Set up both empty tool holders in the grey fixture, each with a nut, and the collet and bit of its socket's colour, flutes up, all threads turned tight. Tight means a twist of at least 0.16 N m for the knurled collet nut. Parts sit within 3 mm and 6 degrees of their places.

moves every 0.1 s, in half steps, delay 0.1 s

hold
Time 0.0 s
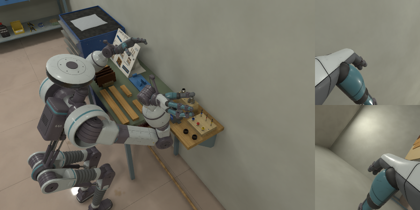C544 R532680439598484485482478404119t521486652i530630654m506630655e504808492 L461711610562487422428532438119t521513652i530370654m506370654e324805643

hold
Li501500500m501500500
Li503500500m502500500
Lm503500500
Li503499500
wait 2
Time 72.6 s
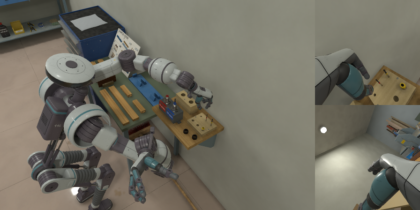C544 R497692350563485424423478440119t521486652i530630654m506630654e503815445 L571769523507600502402507484009t521463653i524422655m508445593e449726588

L517522496500502496500
L502504500
hold
hold
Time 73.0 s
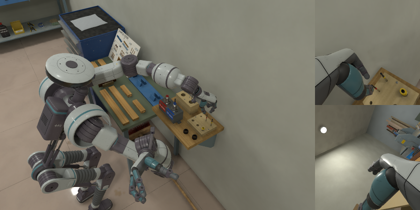C544 R497692350563484424423478440119t521486652i530630654m506630654e503815445 L576775522508600502401508487009t521463653i524422655m508445593e451730584

L502510500
L500520500
L500528500
L500530502498500500500e499512506
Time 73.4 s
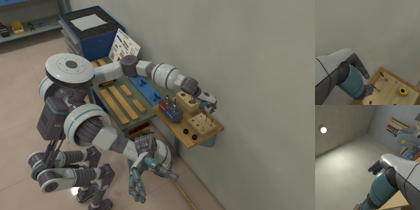C544 R497692350563484424423478440119t521486652i530630654m506630654e503815445 L576777522508600502401508486009t521463653i524422655m508445593e451732584

L500530500
L500528500
L498526498t500497500i500503500
L500522500i500503499m500500499
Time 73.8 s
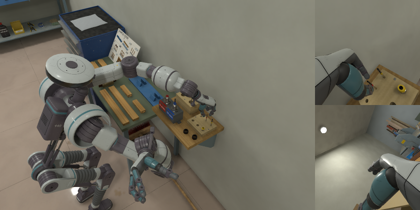C544 R497692350563484424423478440119t521486652i530630654m506630654e503815444 L576783522508600501401508486009t521463653i524422655m508445593e451735585

L500516500t500499500i500501500m500501500
L500510500t500497500i500503500
Lt500496500m500500501
Li500504500
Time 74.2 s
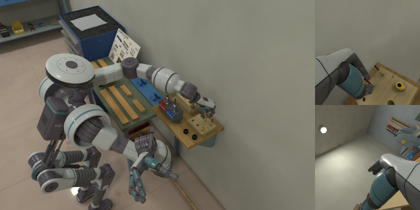C544 R497692350563484424423478440119t521486652i530630654m506630654e503815444 L576787522508600501401508486005t521460653i524424655m508446593e451737585

Lt500496500i501504500
Lt500496500i501504500
Li501504500
Lt500496500i500504500
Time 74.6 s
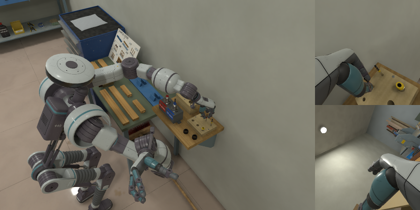C544 R497692350563484424423478440119t521486652i530630654m506630654e503815444 L576787522508600501401508486000t522455653i525429655m508446593e451737585

Lt500499500i500501500
Lt500496499i500503499m500500498
L500502500t501493497i501507497m500501496
Lt501492497i501508497
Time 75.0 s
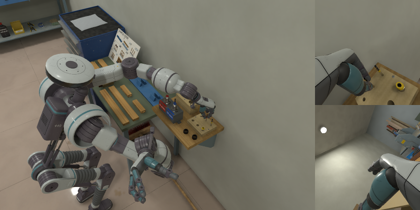C544 R497692350563484424423478440119t521486652i530630654m506630654e503815444 L576787522508600501401508486000t521453653i524430655m508446592e451737585

Lt501491497i502509497m500500496
Lm500500496
Lm500500496
Lm500500496
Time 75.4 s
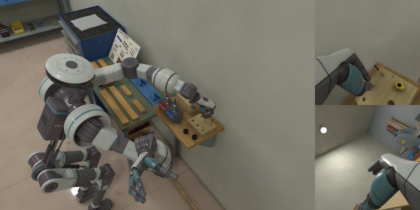C544 R497692350563484424423478440119t521486652i530630654m506630654e503815444 L576787522508600501401508486000t522453653i525431655m508446588e451737585

L500494500
L500484500m500500496
L500478500
L500476500m500500496
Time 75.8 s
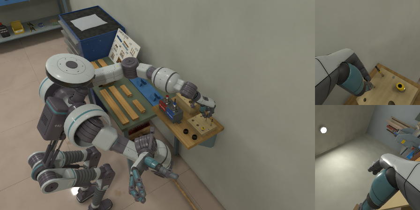C544 R497692350563484424423478440119t521486652i530630654m506630654e503815444 L576785522508600501401508486000t522453653i525431655m508446583e451736585

L498474500e498482500
L498474500m500499498e498478500
L489472507500498500500
L476472513
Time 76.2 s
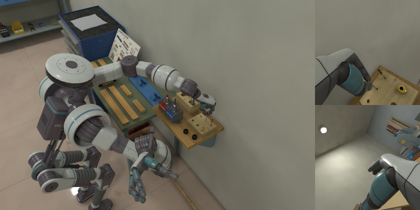C544 R497692350563484424423478440119t521486652i530630654m506630654e503815445 L576780522508600501401508486000t522453653i525431655m508446580e451733585

L459464522500496500500
L442460532500494500500
L429456538500494502500e463464564
L423456542500494502500e456462568
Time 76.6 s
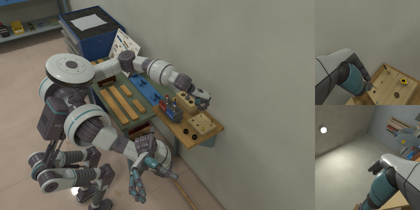C544 R497692350563484424423478440119t521486652i530630654m506630654e503815445 L566772527509600501402509483000t522453653i525431655m508445579e446728594

L419456543500494502500e452466569
L417460543500494502500e450472567
L416464545500494502500e449478565
L418462545500494502500e447476560
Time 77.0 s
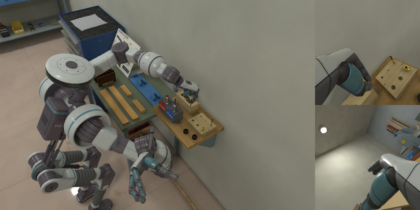C544 R497692350563484424423478440119t521486652i530630654m506630654e503816444 L550764535509600502403509479000t522453653i525431655m508445579e436721609

L416466545500494504500e448476555
L415466545500494504500e444476554
L415470545500494502500e442478552
L414472547500494502500e438480551
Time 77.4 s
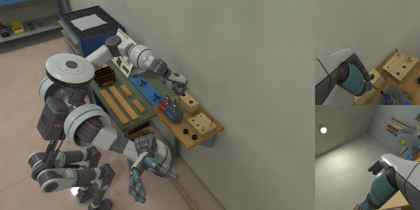C544 R497692350563484424423478440119t521486652i530630654m506630654e503815445 L530755546509600502404509474000t522453653i525431655m508445579e423717622

L419482543500494502500e438486549
L429496538502494504500
L453502525
L481504510500498502500
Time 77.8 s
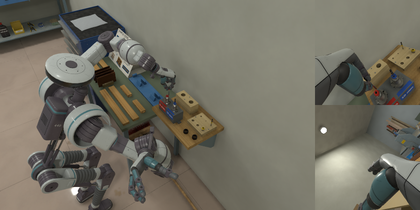C544 R496692350563484424423478440119t521486652i530630654m506630654e503815445 L514752554509600502405510470000t522453653i525431655m508445579e410714633

hold
hold
hold
L500502500500500502500
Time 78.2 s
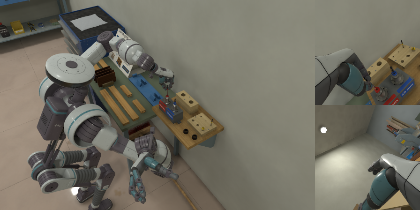C544 R497692350563484424423478440119t521486652i530630654m506630654e503815445 L512752555509600502405509469000t522453653i525431655m508445579e409714634

L500504500
L502506500
hold
L500504500t502492498m500499499
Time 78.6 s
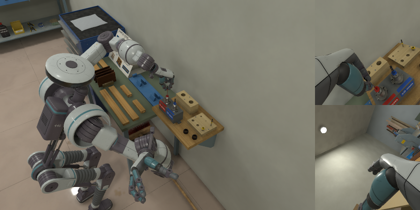C544 R497692350563484424423478440119t521486652i530630654m506630654e503815445 L512753555508600502405508469000t522453653i525431655m508445579e409714634

hold
L500504500
hold
L500504500
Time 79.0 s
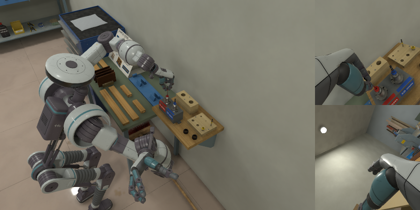C544 R497692350563484424423478440119t521486652i530630654m506630654e503815445 L512754555508600502405508469000t522453653i525431655m508444578e409715634

L500506500
L500508500
L500510500
L498510500
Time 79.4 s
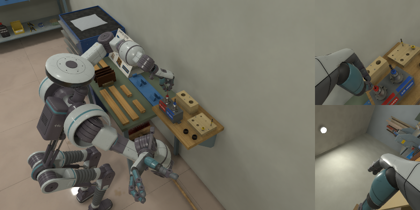C544 R497692350563484424423478440119t521486652i530630654m506630654e503815445 L512755555508600502405508469000t522453653i525431655m508444578e409716634

L498510500
L500512500
L500512500
L500512500
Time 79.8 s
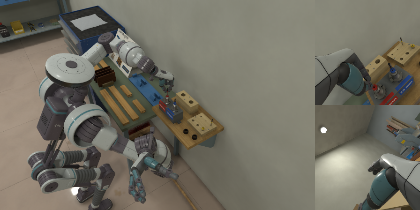C544 R497692350563484424423478440119t521486652i530630654m506630654e503815445 L512758555508600502405508469000t522453653i525431655m508444578e409717635

L500512500
L500512500
L500512500
L500512500e498500502
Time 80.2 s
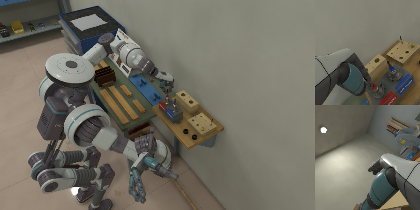C544 R497692350563484424423478440119t521486652i530630654m506630654e503815445 L512760555508600502405508469000t522453653i525431655m508444578e409719635

L500512500
L498510500
L500510500
L500510500
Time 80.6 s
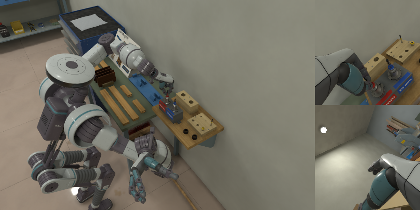C544 R497692350563484424423478440119t521486652i530630654m506630654e503815444 L512763555508600502405508469000t522453653i525431655m508444578e409719635

L500510500
L500508500
hold
hold
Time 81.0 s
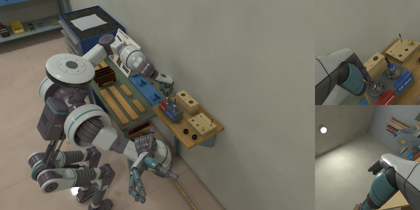C544 R497692350563484424423478440119t521486652i530630654m506630654e503815444 L512765555508600502405508469000t522453653i525431655m508444578e409721636

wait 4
L500500500
Lt502492498i500508498
Lt501496499i500504499
Lt500501500i501500500
L500500500500498500500i501500500
Lt500501500i500499500
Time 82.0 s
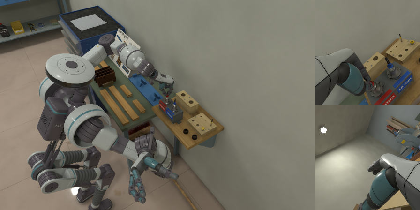C544 R497692350563484424423478440119t521486652i530630654m506630654e503815444 L512765555508600502405508469000t522453653i525431655m508444578e409721636

L500494500
L500486500t501501500i500498500
L500472500t500506499i499494499m500500502
L500458500t500508500i499492500m500501506
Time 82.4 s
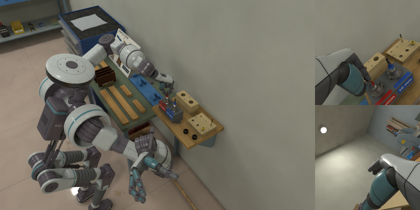C544 R497692350563484424423478440119t521486652i530630654m506630654e503815444 L512763555508600502405508469000t522455653i525429655m508444578e409720635

L500446500m500501505
L500442500m500501508e497466492
L500456500t500501500i499499500m500499505
L500480500m500498505
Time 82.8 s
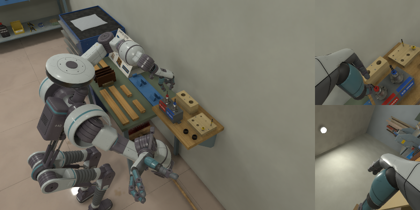C544 R497692350563484424423478440119t521486652i530630654m506630654e503815444 L512754555508600502405508469008t522462653i524422655m508445583e409715634

Lm500500503
Lm500500503
Lm500501504
Lt499502501i500497501m500501504
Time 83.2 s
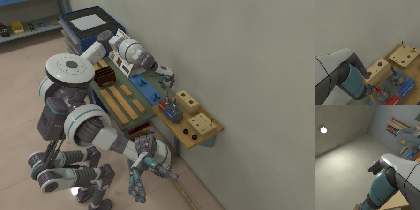C544 R497692350563484424423478440119t521486652i530630654m506630654e503815444 L512750555508600502405508469009t522462653i523421655m509445590e409713634

Lt499514503i501483503m499500516
Lt500528503i504468503m498480544
Lt500542499i508460499m497444557
Lt501535497i508469496m501429544
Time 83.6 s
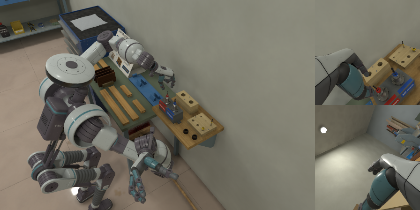C544 R497692350563484424423478440119t521486652i530630654m506630654e503815444 L512750555508600502405508469021t521470655i524411657m508446602e409713634

Lt500525496i507480496m502444518
hold
Li502493498m501491499
Lt500501500i500499500m501499499
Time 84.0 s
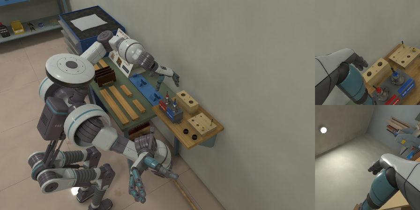C544 R497692350563484424423478440119t521486652i530630654m506630654e503815444 L512750555508600502405508469119t521512652i533372654m508373655e409713634

L508502485t500497501i500507501m501504500
L523506460500498502500t500493501i500511501m500508500
L535514440500496502500t500490501i500511500m500510500
L540524430500494502500t500489501i500510500m500511500e561494444
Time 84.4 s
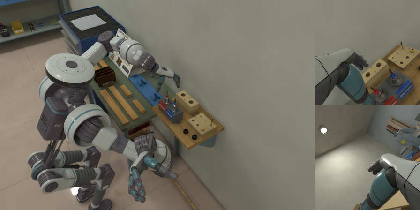C544 R496691350563484424423478440119t521486652i530630654m506630654e503815444 L514751551507600502406507468113t521510653i533378655m509375655e412713631

L540532426500494502500t500489500i500510500m500511500e561494438
L538536428500494502500t500489500i500510500m500511500
L538540430500494502500t500490500i500510500m500511500
L540542432500494502500t500491500i500511500m500511500
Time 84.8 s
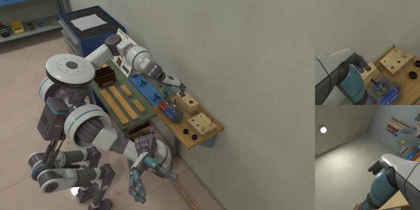C544 R497692350563484424423478440119t521486652i530630654m506630654e503815444 L522756538505600502407505464089t521498654i533389655m509387654e426713618

L538546434498494502500t500490500i500504500m500505500e551516439
L536548434498494500500t500491500i500504500m500505500e547516439
L535550436500494500500t500501500m500502500e545524441
L535554438500494502500t500499500i500505500m500505500e545528437
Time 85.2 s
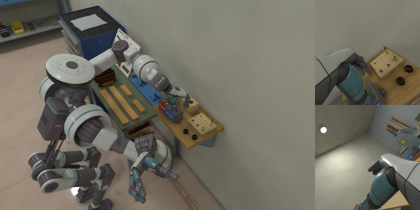C544 R497692350563484424423478440119t521486652i530630654m506630654e503815444 L531767521503600501409503459066t521484654i533399655m509398655e438717604

L533556439498494502500i500502500m500502500e539528440
L531560441498494500500t500499500m500501500e537532440
L528558451500496500500t500495499i500502499m500502499e530528447
L520556462500496500500t500499500i500499500m500501500
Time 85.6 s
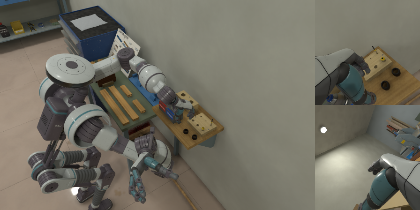C544 R497692350563484424423478440119t521486652i530630654m506630654e503815444 L538778509501600500410501456062t521484654i533403655m509402655e447723591

L513540477t500499500i501500500
L505516492i500499500m500499500
L500504500500500500500t500499500m500499500
hold
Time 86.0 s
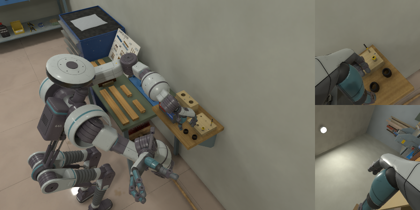C544 R497692350563484424423478440119t521486652i530630654m506630654e503815444 L542788502500600500411501453060t521482653i534403655m509403654e451728584

hold
L500506500t500496500i500504500m500504500
L498518500t500495500m500505500
L498526500t500495500i500505500
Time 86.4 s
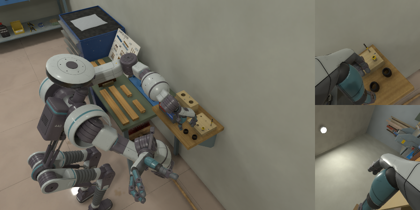C544 R497692350563484424423478440119t521486652i530630654m506630654e503815444 L542788502500600501412500453059t521482653i533403654m509402654e451728584

L500528500t500495500i500504500m500505500
L500526500t500500499i501500500m501500500
L500526500t500495499i500502500m500502500e502526502
L500524500t500499500i500501500e502528502
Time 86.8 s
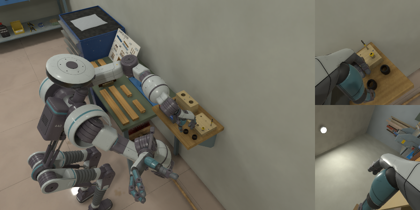C544 R497692350563484424423478440119t521486652i530630654m506630654e503815444 L542794502500600501412500453047t521476653i534409654m509409654e451732585

L500522500t500496500i500505500m500505500
L500516500t500495500i500507500m500508500
L500508500t500491500i500510500m500510500e500524504
L500504500t500490500i500510500m500510500
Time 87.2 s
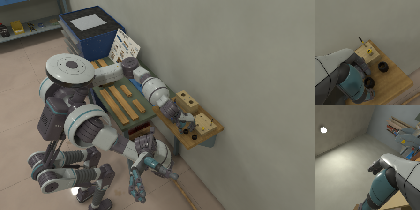C544 R497692350563484424423478440119t521486652i530630654m506630654e503815444 L542798502500600500412500453039t521472653i534413654m509413654e452736585

L500502500t500492500i500504500m500505500
Lt500502500i499500500m500501500
Lt500495498i499502499m500502498
Lt501489497i499506498m500506497
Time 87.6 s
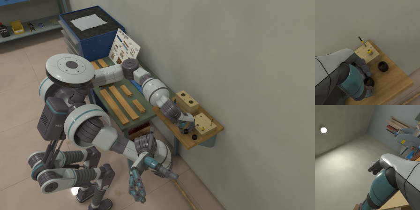C544 R497692350563484424423478440119t521486652i530630654m506630654e503815444 L542799503500600500412500453027t521467654i534419655m509419655e452739585

Lt501487497
hold
L498486502498498500500t501487497i499506499m499507498
L498468504i499507499
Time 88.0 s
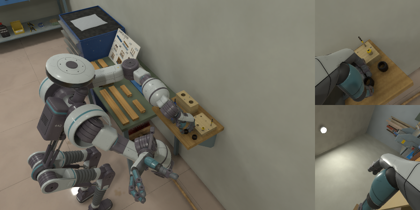C544 R497692350563484424423478440119t521486652i530630654m506630654e503815444 L542799502500600500412500453025t522465653i533420654m509420654e452739585

L495446511500490500500t501487497
L490428521502478500500t501486497i499508498m500507498e498460496
L485418530500468500500t501485496m500508498e496452498
L480416538500466500500e490428501
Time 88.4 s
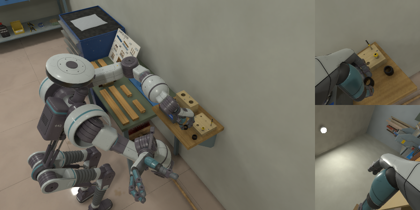C544 R497692350563484424423478440119t521486652i530630654m506630654e503815444 L540788505501600500416500446025t522465653i533421655m509421654e451734586

Re500500502 L479416542500464502500e484404498
L477418546502464502500e476392497
L476420550502464502500e474402497
L474420551502464500500e470408499
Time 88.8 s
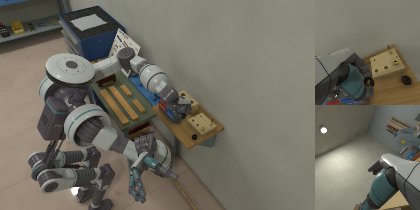C544 R497692350563484424423478440119t521486652i530630654m506630654e503815445 L535771514501600499433500426024t522465653i533421655m509421655e447716586

L474422553502464500500e470422503
L471426557500464502500e473444509
L471440561500466502500e474460517
L469460563502468502500e470454517
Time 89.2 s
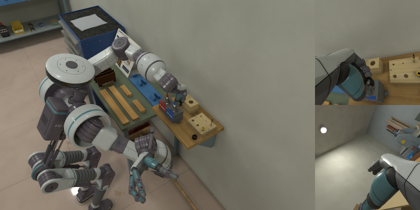C544 R496692350563484424423478440119t521486652i530630654m506630654e503815444 L529754525501600500454500411024t522465653i533421655m509421655e441700587

L476490552502470502500e477460507
L487522529502474502500e496490498
L495546511502472502500e511516491
L500548504500468500500
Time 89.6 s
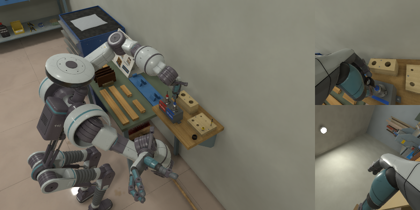C544 R496692350563484424423478440119t521486652i530630654m506630654e503815445 L524750535501600500473500404024t522465653i533421655m509421655e437694590

L502546500500472500500
L500544500502480502500
L498532500502490502500
L498516498
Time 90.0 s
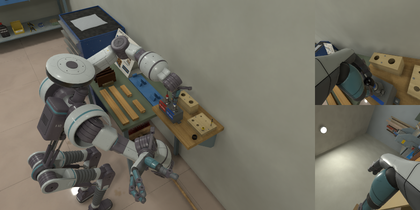C544 R497692350563484424423478440119t521486652i530630654m506630654e503815444 L524760535501600500493500400024t522465653i533421655m509421655e441699587

L500502500
hold
hold
L500502500
L502506500
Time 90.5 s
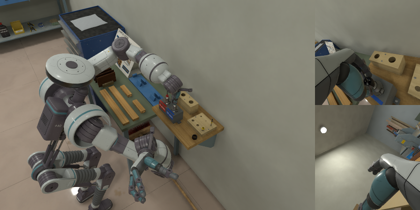C544 R497692350563484424423478440119t521486652i530630654m506630654e503815444 L524763535500600501496501400024t522465653i533421655m509421655e442701587

L502510500
L500510500498498498500
L500508500
L500508500500500500500
